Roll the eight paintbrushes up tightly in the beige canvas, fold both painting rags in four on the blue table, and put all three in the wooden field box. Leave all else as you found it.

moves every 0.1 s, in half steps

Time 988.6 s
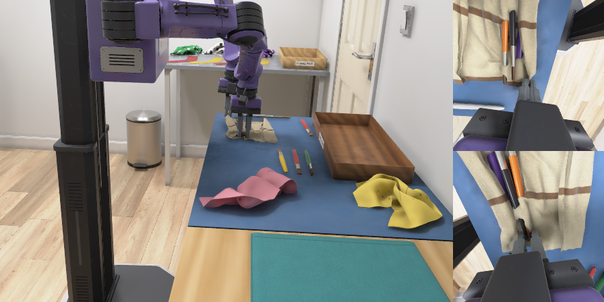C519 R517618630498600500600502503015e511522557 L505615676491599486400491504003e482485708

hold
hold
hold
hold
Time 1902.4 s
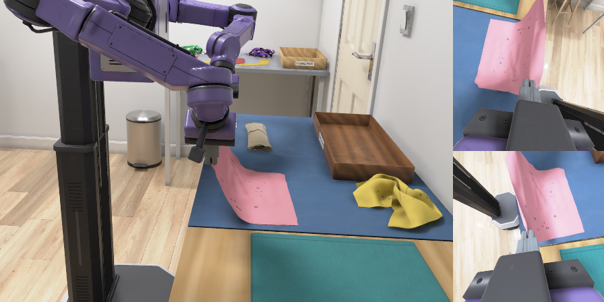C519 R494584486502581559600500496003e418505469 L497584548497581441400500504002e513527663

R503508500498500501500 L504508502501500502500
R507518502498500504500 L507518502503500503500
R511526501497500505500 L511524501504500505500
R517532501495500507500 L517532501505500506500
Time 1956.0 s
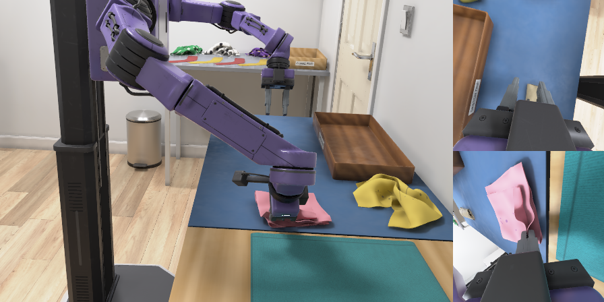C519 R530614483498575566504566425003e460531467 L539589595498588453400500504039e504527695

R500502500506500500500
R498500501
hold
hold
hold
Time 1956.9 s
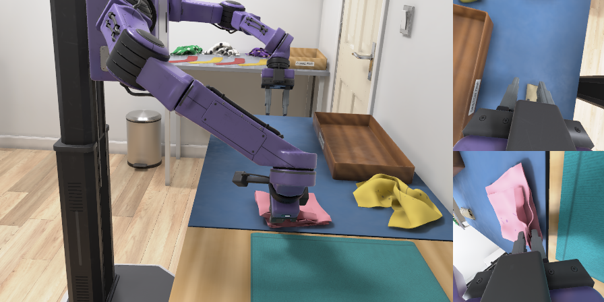C519 R530614483498576565504565424015e460531467 L539589595498588453400500504039e504527695

R499494487479500500500
R500496484476500500500
R500498482475500498500
R500500479473500500503
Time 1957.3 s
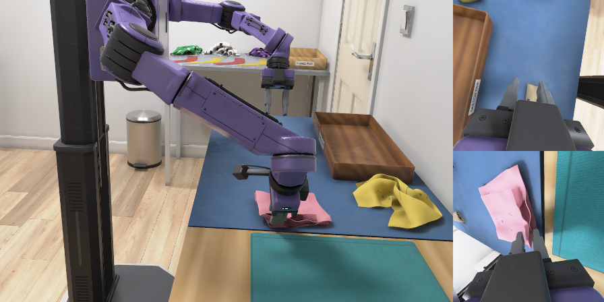C519 R530613480498584554504554416021e458528466 L539589595498588453400500504039e504527695

R500498479472500498500
R500498482472500498500
R501496483472500498500
R504492486473500500504
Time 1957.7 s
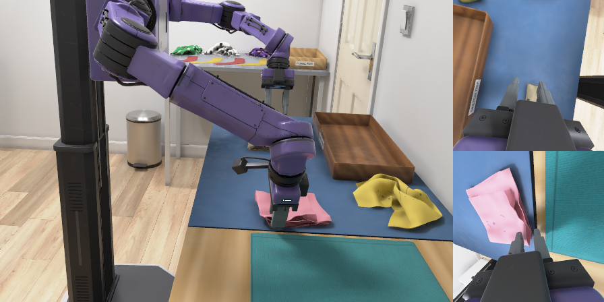C519 R530613477499591542504542409024e455526466 L539589595498588453400500504039e504527695

R505482488473500500500
R509472489473500500504
R512466492472500498500
R513462497473502500511
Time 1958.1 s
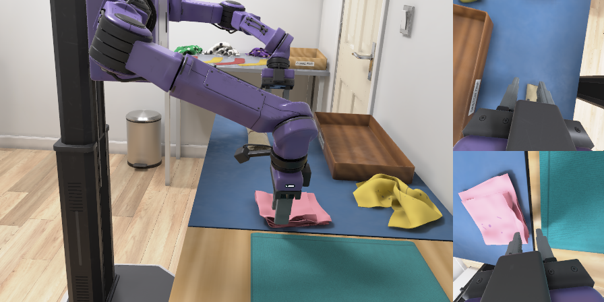C519 R531610475499596527505527404032e453524465 L539589595498588453400500504039e504527695

R520454504476500500500
R527448513479500500510
R532450528482500500500
R534454536483500499505
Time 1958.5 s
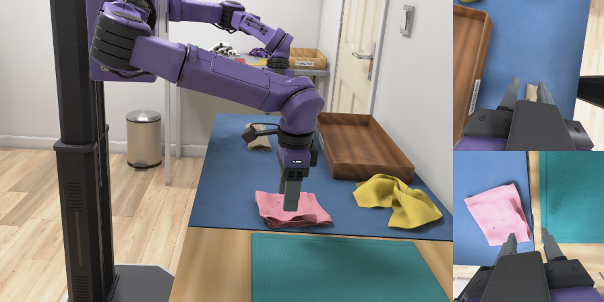C519 R535601477500599512504512401053e454523465 L539589595498589453400500504039e504527695

R531464542486500499500
R527472540489500499500
R519482531493500501500
R513490521496500501500
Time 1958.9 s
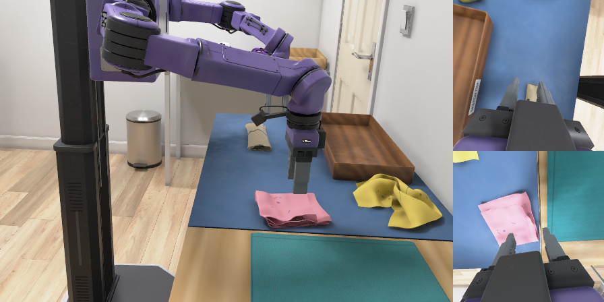C519 R540596483501600504504504400058e458524466 L539589595498588453400500504039e504527695

R506496510
R502498506498500501503
hold
hold
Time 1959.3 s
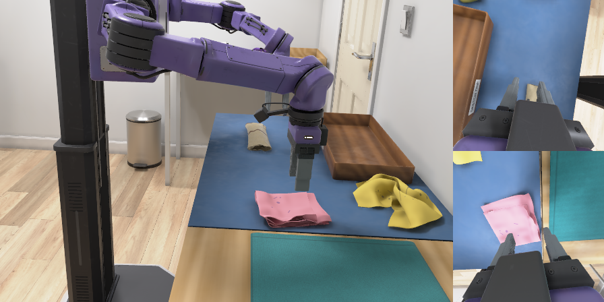C519 R541595485500600503504503400061e460524467 L539589595498588453400500504039e504527695

R500500500
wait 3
R500500500499498498500
R500500500499494498500
R500498500499490498500
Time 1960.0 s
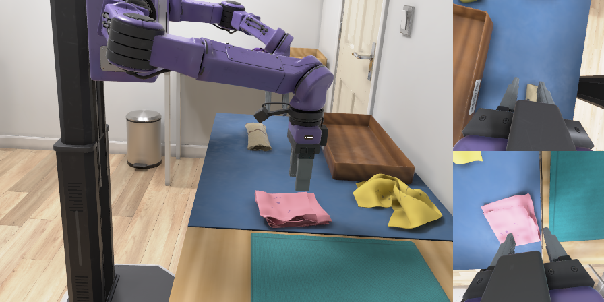C519 R541595485500600503505503400061e460524466 L539589595498588453400500504039e504527695

R501498502498484501500
R503498503498480501500
R505498503496474501497
R510498505496466501500
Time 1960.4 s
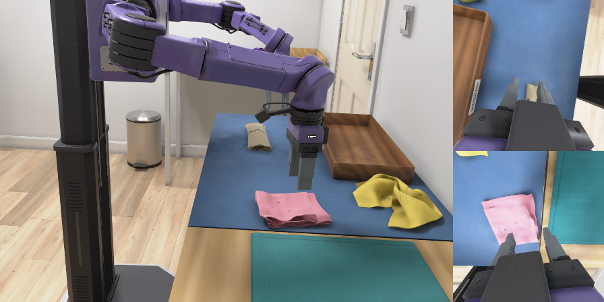C519 R541595485500600502516502401058e461524467 L539589595498588453400500504039e504527695

R514496507496462501500
R518498511496458501500
R523498514494456500500e523512509
R527500516493456501500
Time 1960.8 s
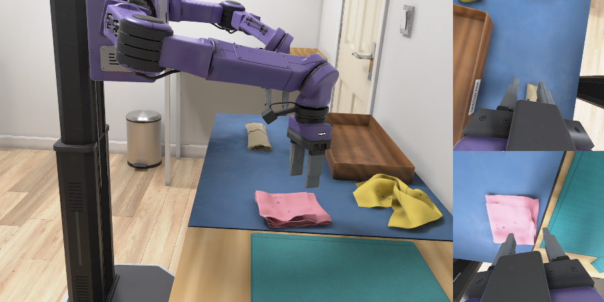C519 R544595487499600499539499408058e464525468 L539589595498588453400500504039e504527695

R530502516493456501500
R534502518493456501500
R537502521494456500500
R538502522496456501500
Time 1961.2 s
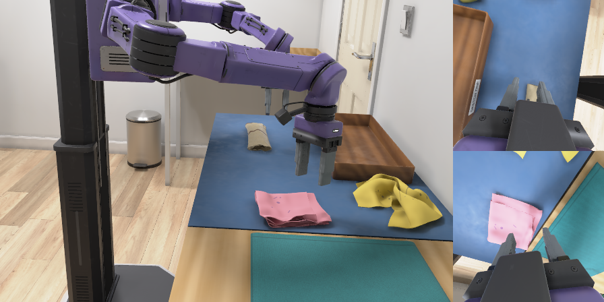C519 R549595490499600495562496421058e470527470 L539589595498589453400500504039e504527695

R541504523496456501500
R542504524494456500500
R545506524494456500500
R546506526493456501500e542518527
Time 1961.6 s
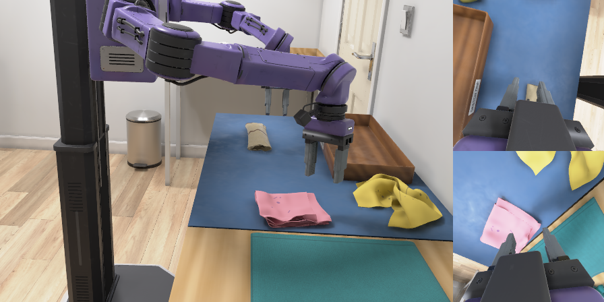C519 R556596494501600492580495440058e477528474 L539589595498589453400500504039e504527695

R546506526493456501497
R548508527494456500500
R546508526494456500500
R548508525494456500500
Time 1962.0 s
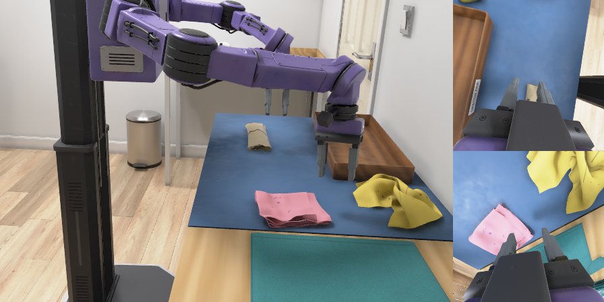C519 R564597498502599489593494463055e484531479 L539589595498589453400500504039e504527695

R546508526494456500500
R546510526494456500500
R545510524494456500500
R542512521493456501500e529518533
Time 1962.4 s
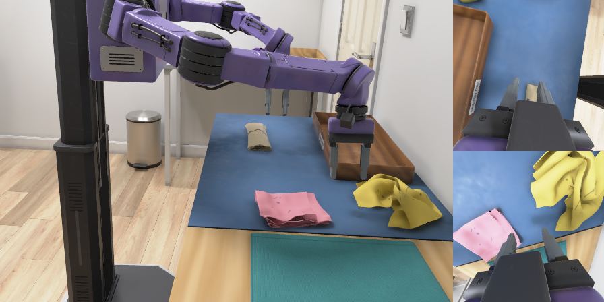C519 R572599502505599487599493488055e490532485 L539589595498589453400500504039e504527695

R541512520494456500500
R538512520494456500500
R537512518494456500500
R534512518494456500500
